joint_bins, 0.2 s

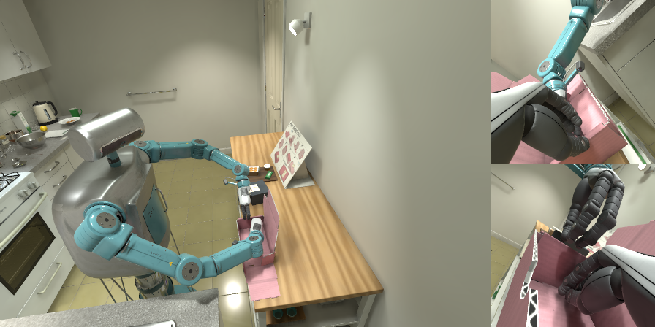R joints 48 8 -47 49 105 -47 -73, 545 42 16, 2 53 -85, 35 79 51, 0, tips 13 49 121, 26 48 124, 3 52 125. L joints 76 34 -86 80 114 -49 -58, 504 68 91, 1 -17 -98, -6 98 -18, 18, tips 15 -30 124, 21 -63 125, 4 -63 125. Torso joints 361. Base. Camera 454 -798 911, 7 85 -52, 99 -12 -6

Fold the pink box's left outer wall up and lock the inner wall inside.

128 128 128 128 128 128 128 0 128 128 128 127 128 128 128 128 128 128 128 128 128 128 128 128 37 128 125 128 128 130 128 128 130 128 128 128 128 128
